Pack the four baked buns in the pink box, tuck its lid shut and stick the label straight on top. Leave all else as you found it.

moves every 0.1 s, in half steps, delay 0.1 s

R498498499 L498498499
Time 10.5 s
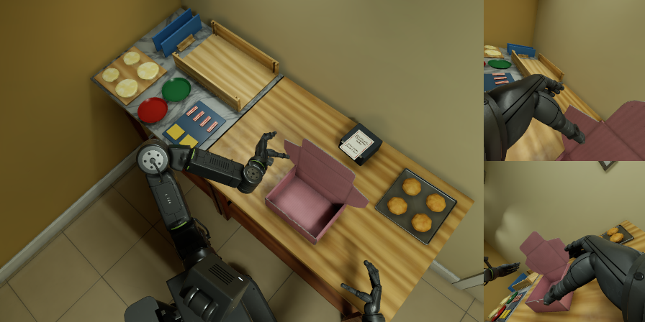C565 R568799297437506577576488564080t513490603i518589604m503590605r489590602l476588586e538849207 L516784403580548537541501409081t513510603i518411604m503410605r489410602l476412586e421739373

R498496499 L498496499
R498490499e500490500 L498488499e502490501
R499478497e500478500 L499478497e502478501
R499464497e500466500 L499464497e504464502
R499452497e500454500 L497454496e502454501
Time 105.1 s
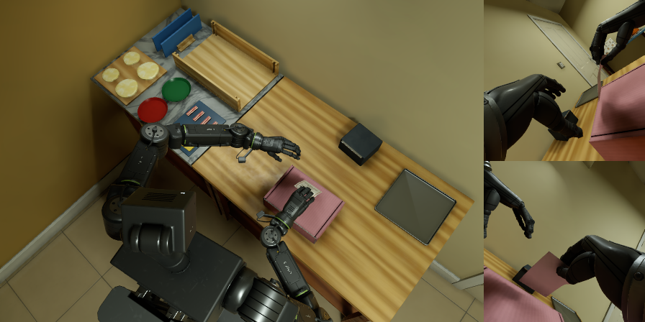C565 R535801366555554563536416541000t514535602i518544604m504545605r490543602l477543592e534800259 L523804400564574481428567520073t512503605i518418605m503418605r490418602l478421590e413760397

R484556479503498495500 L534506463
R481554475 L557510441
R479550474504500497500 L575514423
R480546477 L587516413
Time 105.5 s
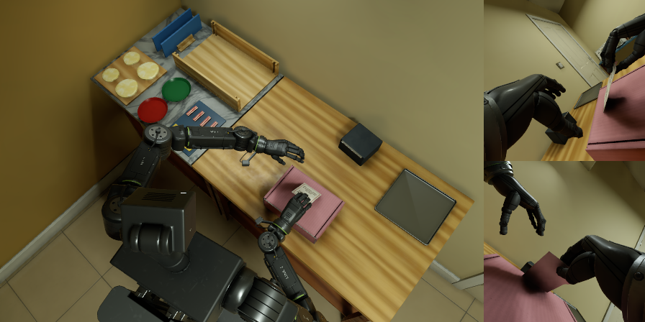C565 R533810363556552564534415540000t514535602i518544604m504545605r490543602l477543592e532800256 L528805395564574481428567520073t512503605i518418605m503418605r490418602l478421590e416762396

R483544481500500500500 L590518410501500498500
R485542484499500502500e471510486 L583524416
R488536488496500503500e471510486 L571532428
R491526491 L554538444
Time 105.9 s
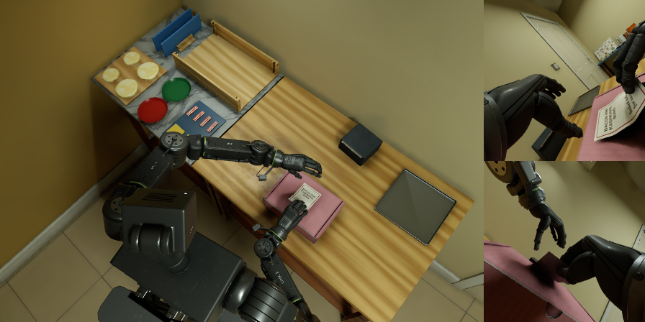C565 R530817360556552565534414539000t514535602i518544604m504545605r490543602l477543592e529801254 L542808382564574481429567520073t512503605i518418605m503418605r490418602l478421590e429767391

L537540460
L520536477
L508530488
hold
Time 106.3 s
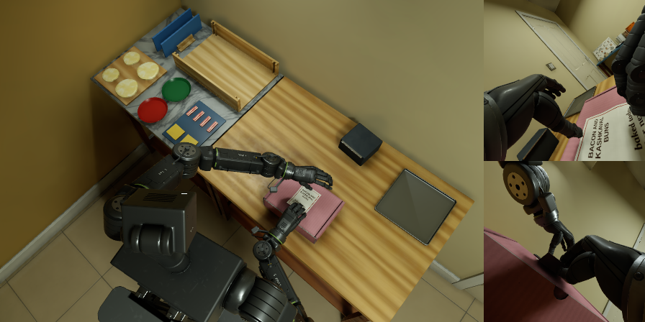C565 R529821359556553564535415540000t514535602i518544604m504545605r490543602l477543592e526802253 L550815374565574481429567521073t512503605i518418605m503418605r490418602l478421590e437772385

L496512498502500501500t501501500
Rt501504499 Lt502503500
Lt502505499
Lt502506499
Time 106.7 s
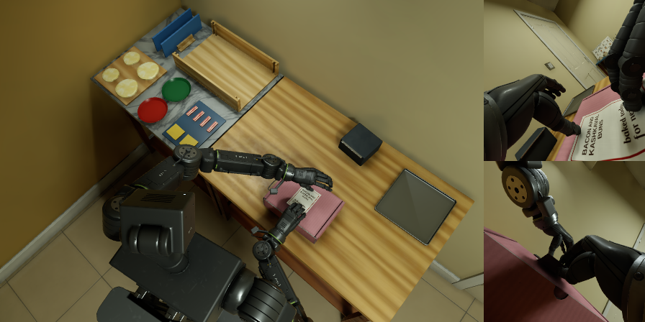C565 R529820359556553564534415540000t513534603i518545604m504545605r490543602l477543592e526802253 L550816374564575482428566521068t511499605i518418605m503418605r490418602l478421590e438773384

Lt502507499
Ri499497499 Lt503508499
Rt501503499i500498499 Lt503509499
Rt500501500i500499500 Lt503510499l499497499
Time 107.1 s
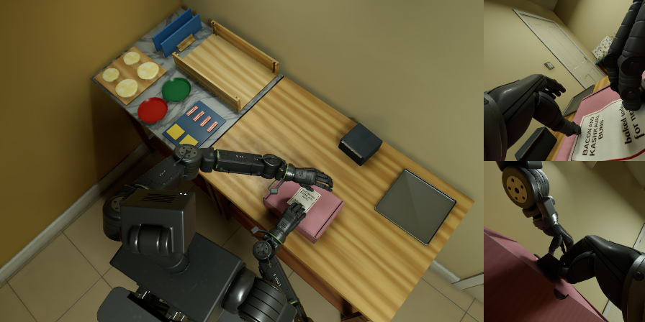C565 R529820359556553564534415540000t513535603i517545604m504545605r490543602l477543592e526802253 L550816374564575482428566521068t512499605i518418605m503418605r490418602l478421590e438772384

Rt500499500i500501500m500501500r500501500l500501500 Lt503510498
Rt500499500m500502500r500502500l500502500 Lt503511498
Rt500498500i500502500m500503500r500503500l500503500 Lt503512497
Rt500497500i500503500m500503500r500503500l500503500 Lt503512497
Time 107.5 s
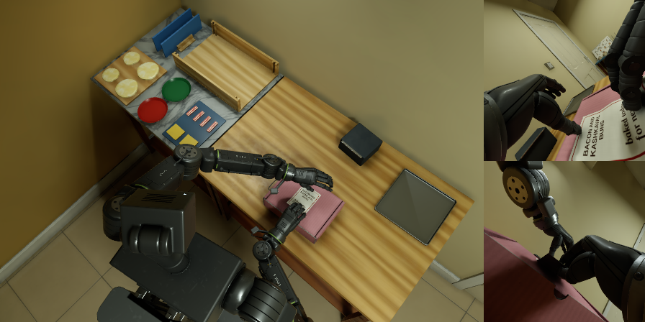C565 R529820359556553564534415540000t513534603i517545604m504546605r490543602l477544592e526802253 L550816374564575482428566521069t512499605i518418605m503418605r490418602l477418589e438772384

Rt500496500i500503500m500503500r500503500l500503500 Lt504513497
Lt504513497
Lt504514497
Lt504514496
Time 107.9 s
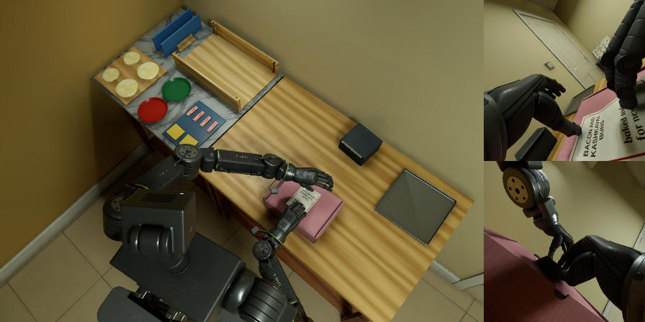C565 R529820359556553564534415541006t513530603i517548604m504550605r490547602l477547592e526802253 L550816374564575482428566521069t512500605i518418606m503418605r490418602l477418589e438772384

Lt504515496
L498508499
R497498496 Lt505514497
R487498485 Lt506515496
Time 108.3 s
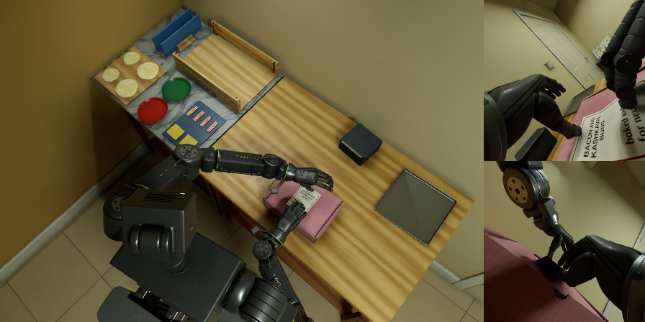C565 R529820359556553564535415540007t513529603i517549604m504550605r490547602l477547592e526802253 L551816374564575482428566522070t512501604i518418605m503418605r490418602l477418589e438772384

R475498470
R461498457 Lt505515496
R454500449498498504500t501501500e477494456 Lt500515496
R448510437492490507500e477486438
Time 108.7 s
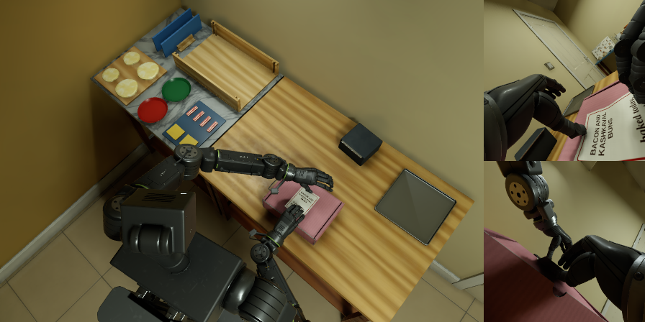C565 R527820356556553564535415540008t513529603i517549604m504550605r490547602l477547592e525802250 L551816374564575482428566521073t520503604i518418605m503418605r490418602l477418589e438772384

R449524431488486512500 L497510501t496514496
R462554446488486512500 Lt495513496
R479574470491490509500 Lt495512496
R498570495i500501500 Lt493509496
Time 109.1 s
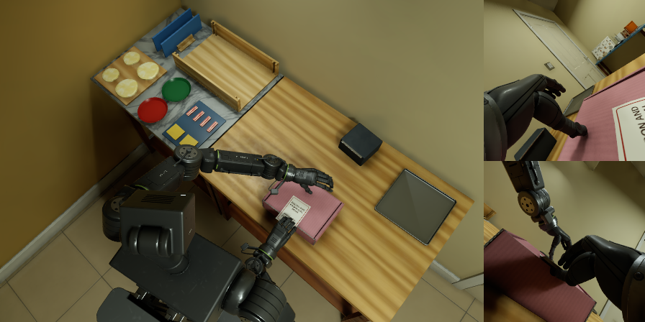C565 R519824346549559564536419547006t514530603i517549604m504550605r490547602l477547592e522800241 L550816373564575482428566521074t521505604i518418605m503418605r490418602l477418589e438772384

R512554512t499500500i500501500m500499499r500502500l500503500 Lt492512496
R517528519t499500500r500505500l500505500 Lt493512496
Rt499498501i500502501l500506500 Lt490510497
Rm500502501l500505500 Lt491512496
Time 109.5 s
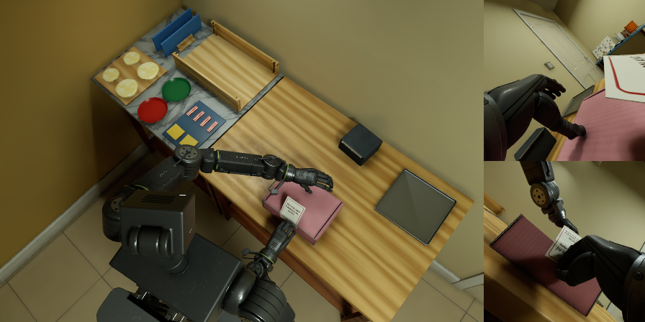C565 R519833346547561564536421549008t513529603i517550605m504550604r490550602l477550592e522800242 L551816373564575482428566521073t517504603i518418606m503418605r490418602l477418589e438773384

Lt495511497
Rm500503502 Lt494510497
Rm500503502 Lt500511497
Rm500504502
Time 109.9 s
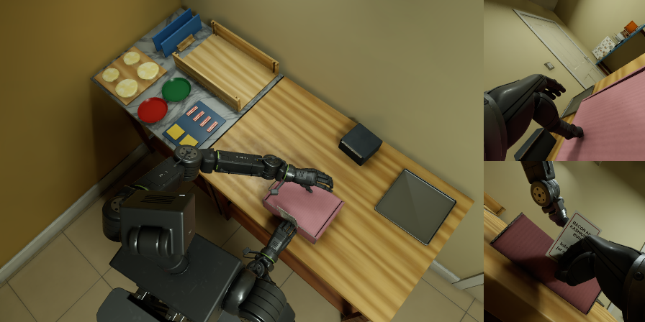C565 R519834346546561564537421549011t513527604i517552605m504551604r490553602l476555592e522800242 L551816373564575482428566521073t514503603i518418605m503418605r490418602l477418589e438773384

Lt501512497
L495508497
Rm499504501 L487506489t499511497
Rm499505501 L478506481t497511496
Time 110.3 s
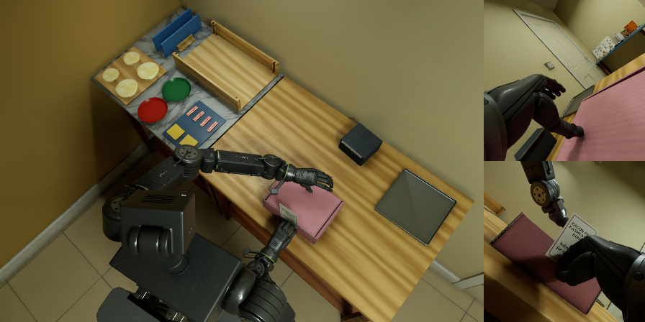C565 R519834346546561564537421549011t513527604i517552605m504551605r490553602l476555592e522800242 L550816373564575482428566521073t514503603i518418605m503418605r490418602l477418589e438773384

L471506473t502512496
R501500503 L468506469
L467506466
Rm500506502 L467506466
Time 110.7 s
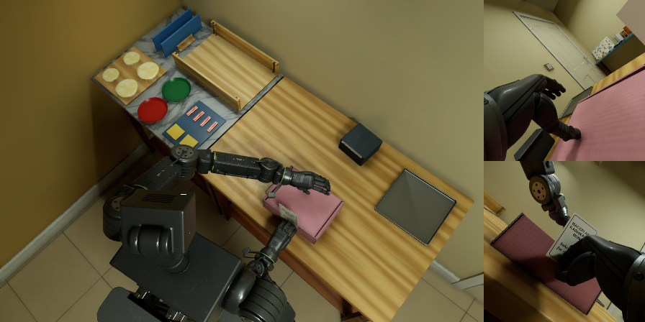C565 R519834346546561564537421549011t513527604i517552605m503551605r490553602l476555592e522800242 L547816370564575482429567521073t509504603i518418606m503418605r490418602l477418589e434774385

L469506467
L469506467
L469506467
L467506466
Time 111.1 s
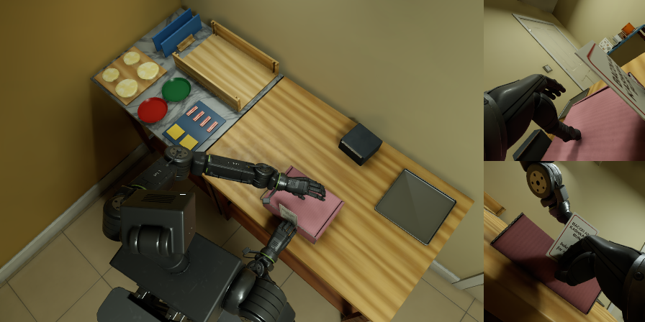C565 R519834346546561564537421549011t513527604i517552605m503551605r490553602l476555592e522800242 L543816365564575482428566522074t509505602i518418605m503418605r490418602l477418589e429776385

Rm500507502 L469506467
L469506467
L469506467
L474506472
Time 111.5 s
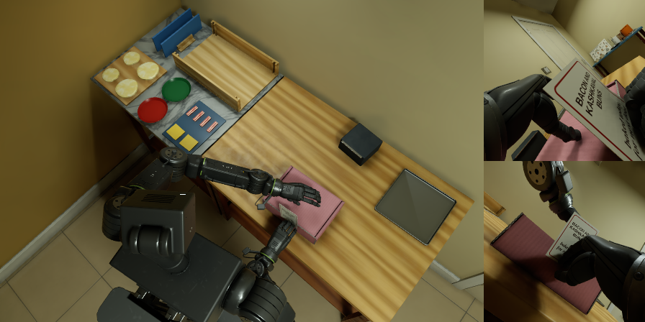C565 R519834346547561564537421549011t513527604i517552605m503551605r490553602l476555592e522800242 L538817360564575482429567522075t509506602i518418606m503418605r490418602l477418589e424779385

hold
hold
hold
Rm500507502
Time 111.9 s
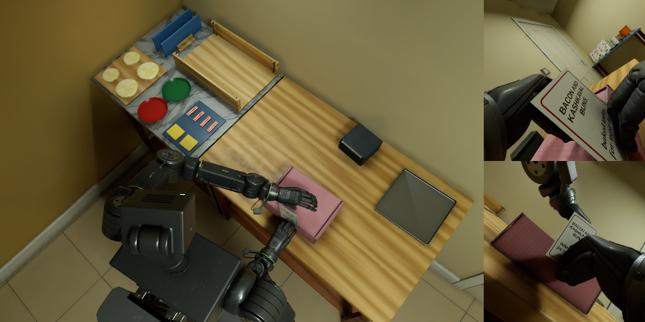C565 R519834346547561564537421549012t513527604i517552605m503552605r490553602l476555592e522800242 L535817356564575482429567522075t509506602i518418606m503418605r490418602l477418589e421780385

hold
R500498500t500499500i500501500m500509502r500502500l500502500 L496502498
R494488486t500492500i500507500m500516501r500507500l500507500 L493484501
R490474466t500486500i500513500m500523500r500509500l500511500 L485462504496496498500t505503500i500501500m500501500r500501500l500501500
R512458448498498504500t500482500i500517500m500526497r500513500l500516500 L457450519492488498500t502492503i500502500m500502500
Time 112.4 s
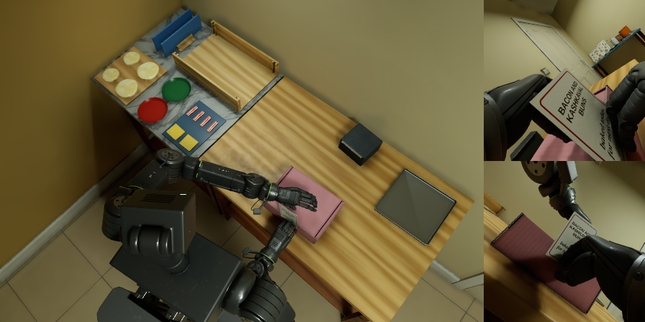C565 R519834345546561564537421549017t513526604i517554605m504557606r490555602l476557592e522800242 L535816356564575482428566522078t511509602i518418605m503418605r490418602l477418589e421780385

R546446433499496506500t500481500i500518500m500520497r500516500l500514500 L425450535488480501500t499483505i500504501m500503501
R578440431500496509500t500483500i500517500m500510500r500515501l501513498 L399462549484474501500t499493502i500501500m500501500
R596440431500496509500m500501501r500514500 L384472555483470503500t502500500
R603440434500496509500l500506498 L380478560481470502500t500503499i500498499m500499500
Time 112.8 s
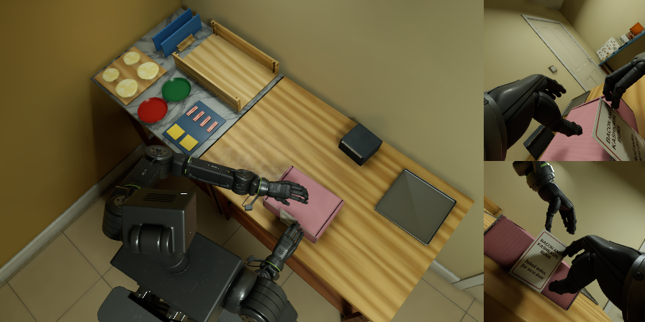C565 R525826336543563564538423550063t513504605i518575606m503584604r490573602l476576591e530791233 L526809361565574484427567511066t513499605i518421606m503420605r490419602l477419589e409779388

R605438435500496509500m500497501e611362467 L376480562481468502500
R605438435500496509500l500502499e612346485 L376482562481468502500i500499500
R602438436501496507500e610332507 L377482561482468500500
R590446443501498507500e591342519 L392486552484472501500
